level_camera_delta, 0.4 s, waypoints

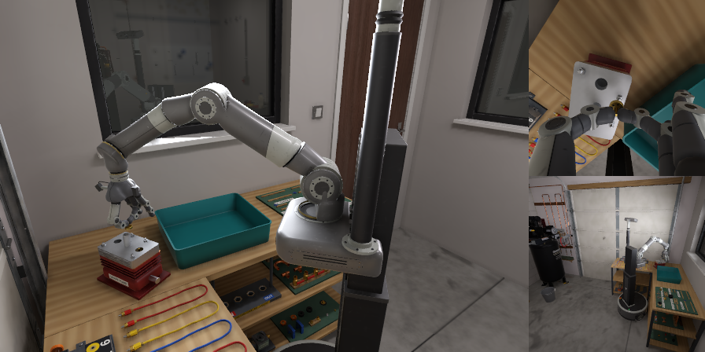R -497 553 971, 1 100 0, 27 0 96, 2, tips 0 -15 158, 30 103 173, 0 10 160, -30 99 175. Base. Camera 753, 0 35 94, 100 0 0

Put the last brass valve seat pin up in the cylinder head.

R464500476500494500498t500504497i500505496m500494497r500500500 B500500500
